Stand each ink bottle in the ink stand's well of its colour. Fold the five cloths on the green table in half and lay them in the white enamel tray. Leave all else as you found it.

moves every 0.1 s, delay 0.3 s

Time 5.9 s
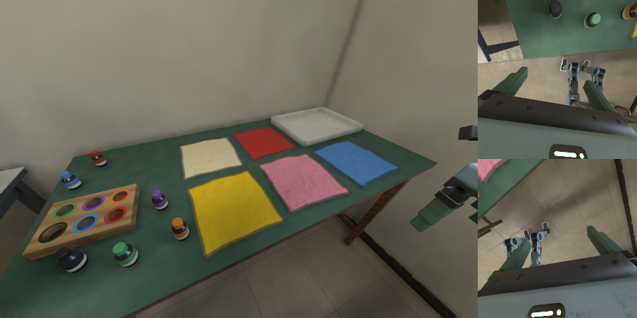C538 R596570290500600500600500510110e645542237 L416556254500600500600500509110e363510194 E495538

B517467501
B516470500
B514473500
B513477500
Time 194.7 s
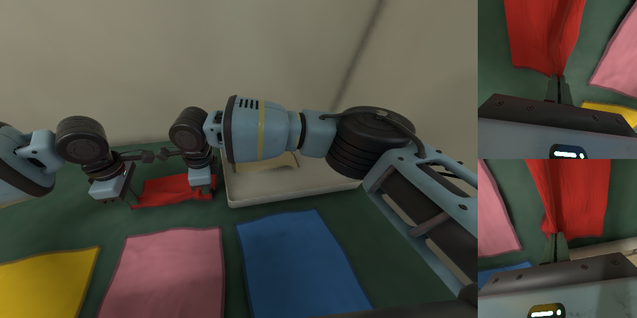C545 R476602317500600501482499598002e553542302 L428599308500600500519500402002e372547255 E495545

R500477503501500500500e500484499 L500476503e501487501
R500477503501500500500 L499476503501500500500
R499476502502500501500 L499477503501500500500
R500477500 L500477501502500500500
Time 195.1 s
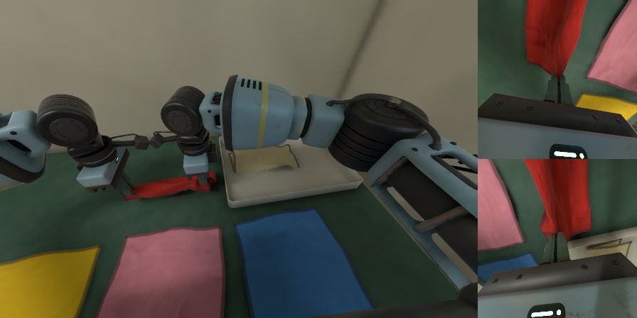C545 R476592318500600503482497598002e552537302 L428589310499600503519503402002e372544256 E495545

R501477499502500500500 L500476499
R501477498 L500477497502500501500
R500477495502500500500 L501477496
R501477494 L501478495501500500500
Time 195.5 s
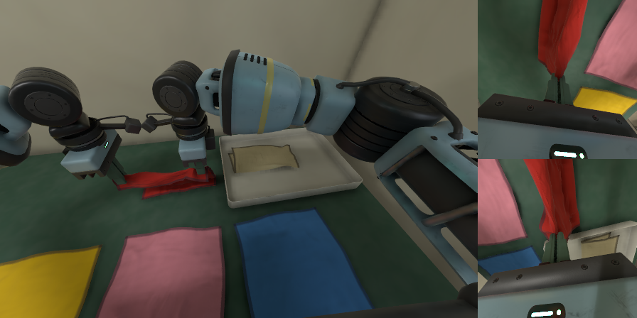C545 R476582319499600505482495598002e553531302 L428579311499600505519505402002e373539257 E495545

R501477493502500500500e502485497 L501477494502500500500
R502478493e502485497 L501478493
R502478492502499500500e503487497 L501478492502500500500
R501480492502500501500e503488497 L502479492502500500500
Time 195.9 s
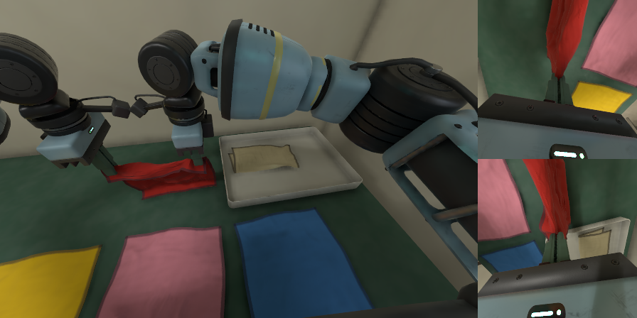C545 R476571318499600507482493598002e553526301 L428569309499600507519507402002e373535257 E495545

R501481491e502488497 L502480491502500501500e500485495
R502481490502500500500 L502481491e499480493
R502484490 L501484491502500500500e498487493
R502487492502500500500 L501488492e498493495
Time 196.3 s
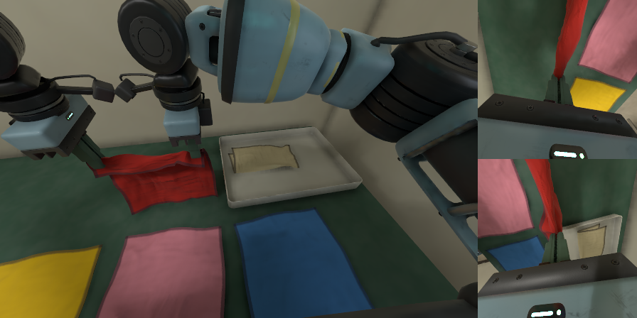C545 R477563315498599510481490598002e554520300 L429561306499600510519510402002e373532255 E495545

R501491493 L501490493501500500500
R501494495 L501493495
R501496497 L501496497
hold
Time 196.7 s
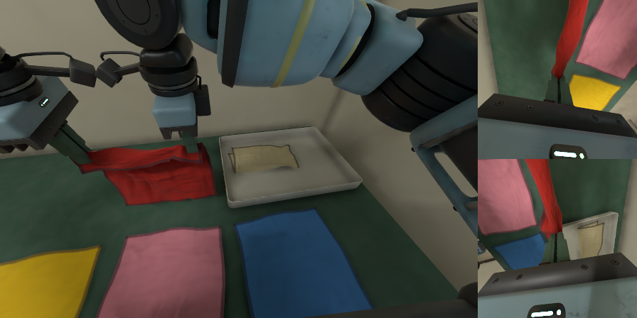C545 R477555310498599513482487597002e555515298 L429553301498599513519513403002e372526253 E495545

hold
L500500500
hold
R500500500501500501500 L500500500501500500500
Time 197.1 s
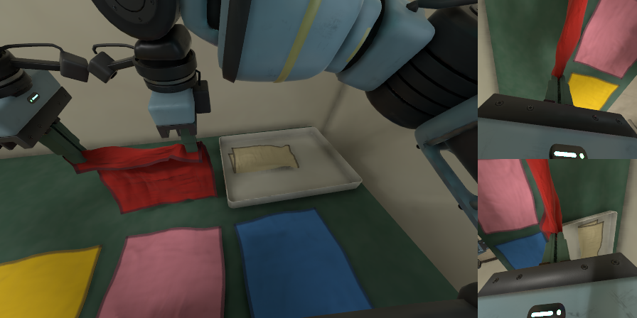C545 R478553309498599513482487597002e555514298 L430551300498599513518513403002e372525252 E495545

hold
R500500500500500500500
hold
hold
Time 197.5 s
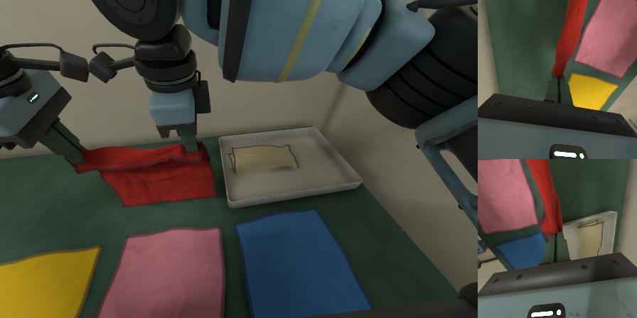C545 R478553309498599514482486597002e555514298 L430551300498599514518514403002e372525252 E495545

hold
hold
hold
hold
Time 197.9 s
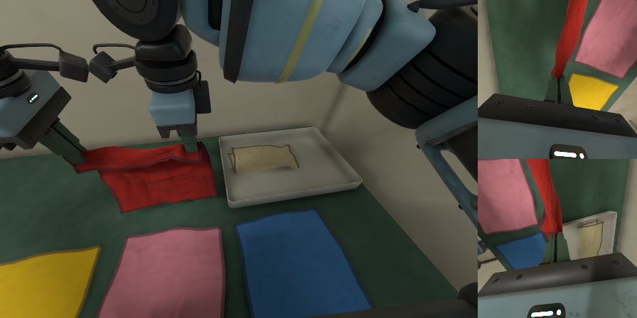C545 R478553309498599513482486597002e555514298 L430551300498599514518514403002e372525252 E495545

hold
hold
hold
hold
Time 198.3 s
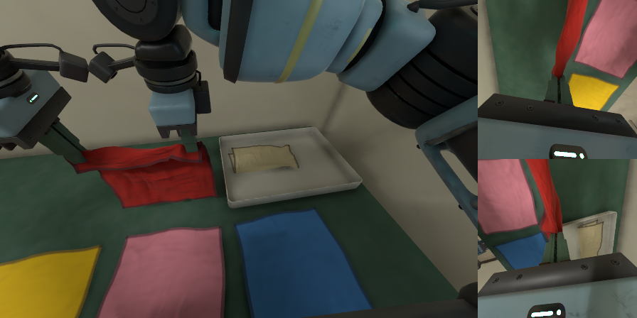C545 R478553309498599513482486597002e555514298 L430551300498599514518514403002e372525252 E495545

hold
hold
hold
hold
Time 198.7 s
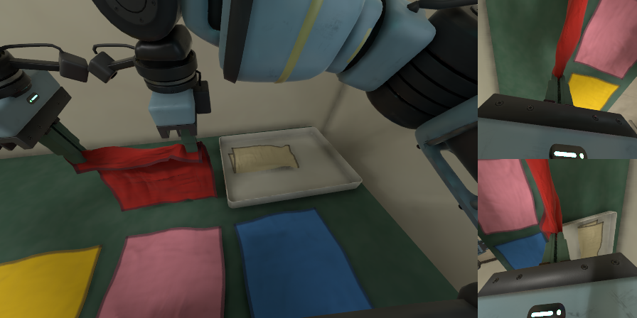C545 R478553309498599513482486597002e555514298 L430551300498599514518514403002e372525252 E495545

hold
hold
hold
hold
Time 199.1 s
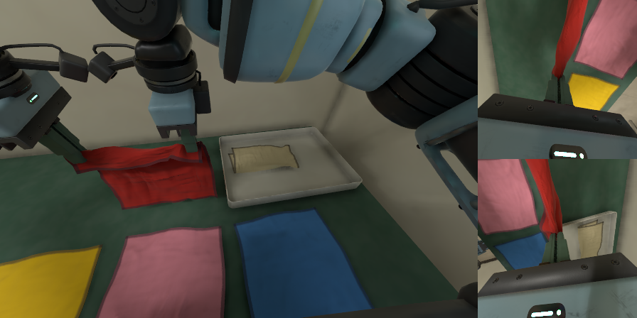C545 R478553309498599514482486597002e555514298 L430551300498599514518514403002e372525252 E495545

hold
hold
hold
R499500504502500500500 L499500504501500501500
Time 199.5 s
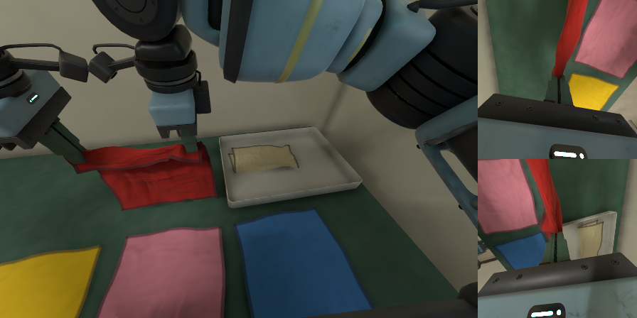C545 R478553309498599513482486597002e555514298 L430551300498599514518514403002e372525252 E495545

R498501509503500500500 L498501509503500501500
R497502517505500501500 L497502517505500501500e501497499
R496503524507500502500 L496503524507500501500e502497500
R495503530509500502500 L495503530509500502500e502501503
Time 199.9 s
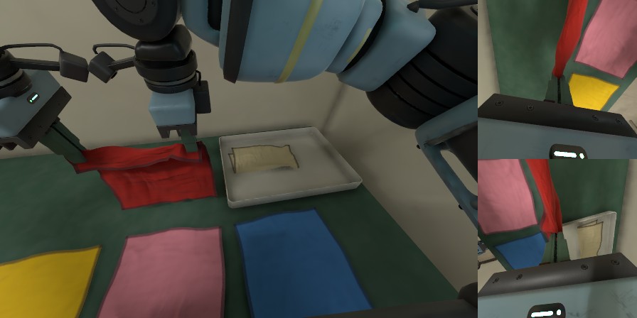C545 R478553309498599514482486597002e555514298 L430551300498599514518514403002e372525252 E495545

R494502534511500502500 L494503534511500502500e502504505
R494503536511500502500 L493504536511500502500e502504505
R493504536511500502500 L494504536511500502500
R493504536511500502500 L494504535512500502500
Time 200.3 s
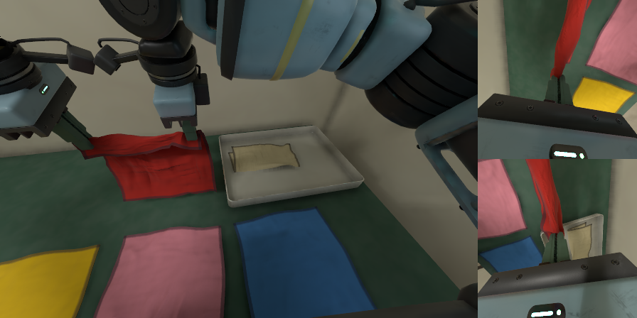C545 R476552317496597522482478596002e554514297 L428550308496597522518522404002e373522253 E495545

R494504535512500502500 L494504535512500502500
R494503535512500502500 L494504535511500502500
R494502535511500502500e494503500 L494503535511500502500
R494503532510500502500e493503500 L494504532510500502500
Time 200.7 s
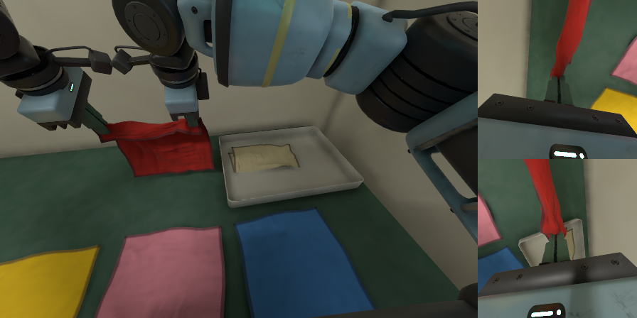C545 R473555335493592539483460590002e552516298 L425552326492592540517540410002e374525255 E495545

R495504528509500502500e493505501 L495505528509500501500
R496507523507500502500e495508502 L496507522507500501500
R497508518505500501500e496506501 L497508517505500501500
R498509512503500501500 L498509512503500501500
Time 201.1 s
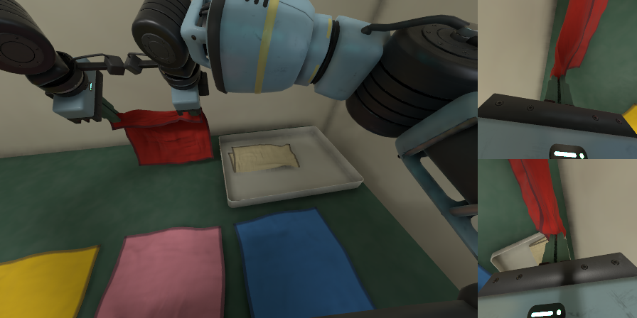C545 R470556350490584554484446582002e549518298 L422553341490584553516554417002e376528259 E495545

R499510507 L499510507502500500500
R500511502 L500511502
R500512497 L500512497500500500500
R501512493499500500500 L501512492499500500500
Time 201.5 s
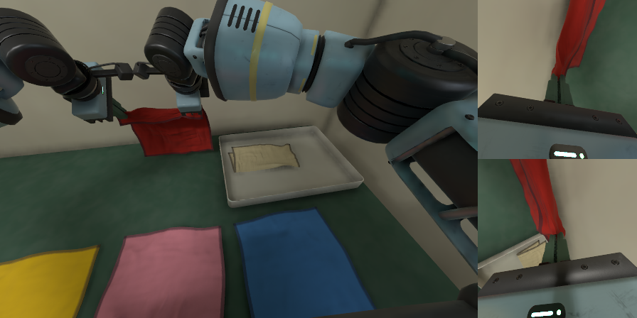C545 R469559358489579560485439578002e548520298 L421557349489580559515561422002e377530260 E495545

R502511489498500499500 L502511489498500500500
R503511486496500499500 L502510486496500500500
R503511484495500499500 L502511484495500499500
R503513483494501499500 L503513483494500499500
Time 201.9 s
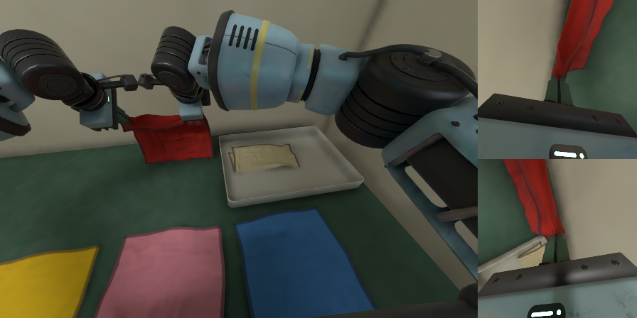C545 R469564357488580559485439578002e549523299 L421562348489579560515561422002e376532260 E495545

R503515481493500499500 L503515481493500499500
R503518480492500498500 L503518480492500498500
R504519480491500498500 L504519480491500498500
R504521480490500498500e501507502 L504520479490500498500
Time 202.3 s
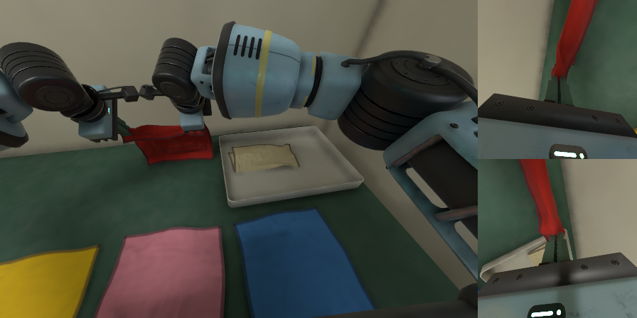C545 R470569350490584554485445582002e550525300 L422567341490583554515555418002e374534258 E495545

R504520480490500499500e503506502 L504521479490500498500
R503521479491500499500 L504520479490500499500
R504521479491500498500 L503521479490500499500
R504519479490500498500 L503519480490500498500
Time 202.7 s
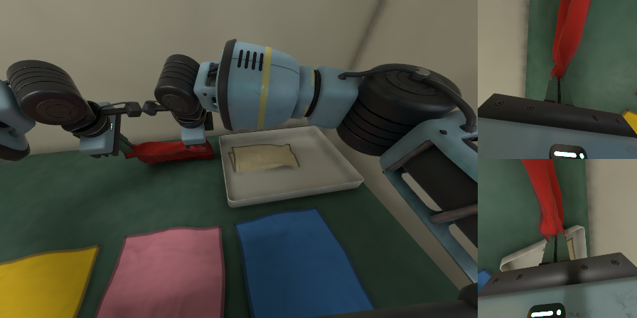C545 R472578342492590542483457589002e552528301 L424576333492590543517543411002e373537257 E495545

R503520479490500498500 L504520479490500498500
R503520480490500498500 L504520479491500498500
R504520479490500498500 L504520479491500498500
R504519480491500498500 L503519480490500499500
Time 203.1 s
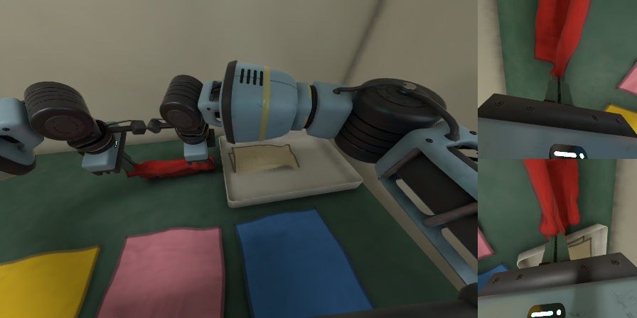C545 R473587332495595529483470594002e553533302 L425585324495596529518529406002e372539256 E495545

R503518482491500499500 L503517481490500499500
R503516483491500499500e501508501 L503516483492500498500
R503514485492500499500 L503514485492500498500e499503499
R502512488493500499500 L502512487493500499500
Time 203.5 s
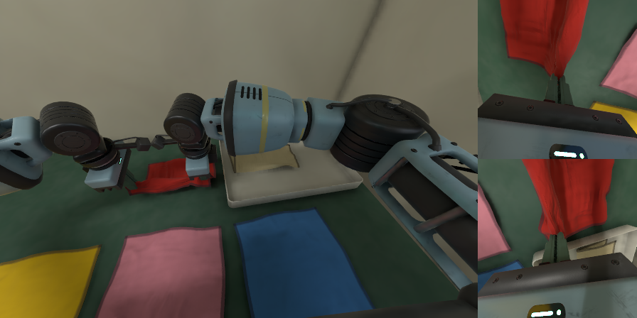C545 R475596323498599515482484597002e553539303 L427594314497599515518515403002e372543255 E495545

R501511492495500499500 L502510492495500499500
R501512495496500499500 L501513494496500499500
R500511498 L500512498
R500511500 L500510500
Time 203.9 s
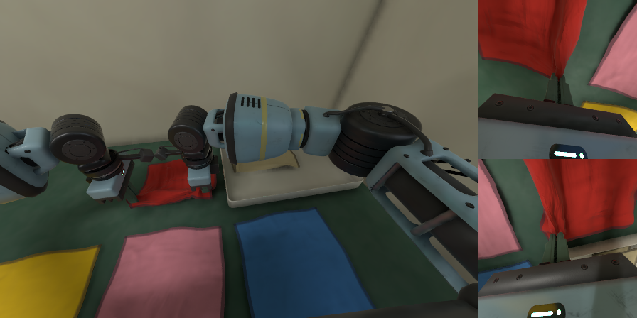C545 R476602317499600503482496598002e553542303 L428600308499600504519504402002e372544255 E495545

R500510501 L500509501
R500508501 L500509501
R500507501 L500508500
R500507500 L500505500
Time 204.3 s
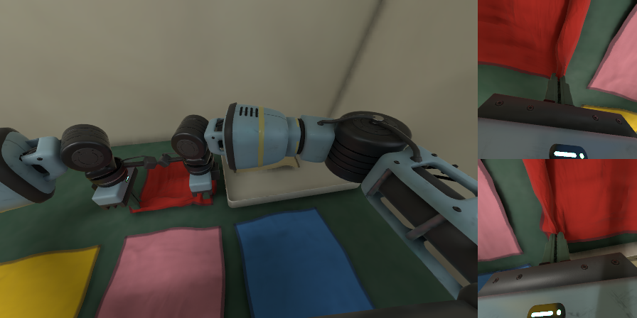C545 R477607315500600500482500598002e553545302 L429605306500600500519500402002e372546255 E495545

R500508499 L500504501
R500508499 L499503501
R500504500 L499502500
hold
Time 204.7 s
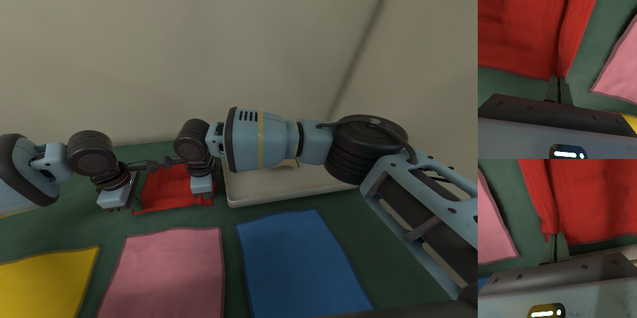C545 R476609316499600501482499598002e553547303 L429608307500600500519500402002e372548255 E495545

L500501500
hold
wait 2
R500503499499500499511 L500501499499500500511
R501502497499500499517 L500501498499500500517
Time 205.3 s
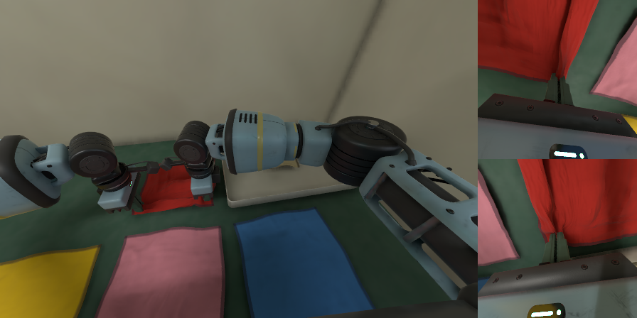C545 R476610316499600500482500598002e553547303 L429609307500600500519500402002e372548255 E495545

R501502496 L500501497500500500500
R500501496500500500507 L501500496500500500505
R500500496 L501500496
R501500497500500500505 L500500497500500500506
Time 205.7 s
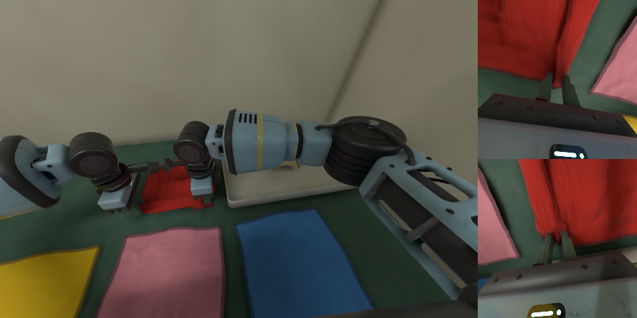C545 R477611315500600500482500598020e553547302 L429609306500600500519500402019e372548255 E495545

R501500497 L500500497
R501500497500500500506 L501500497500500500506
R501500497 L501500497
R501500497500500500506 L501500497500500500505
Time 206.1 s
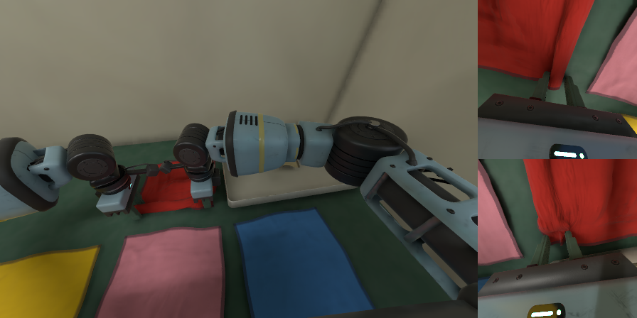C545 R477611313500600500482500598030e553547302 L429609304500600500519500402030e371548254 E495545

R500500497 L500500497
R500500497 L500500497
R500498498 L501498498
R501496499 L501495499
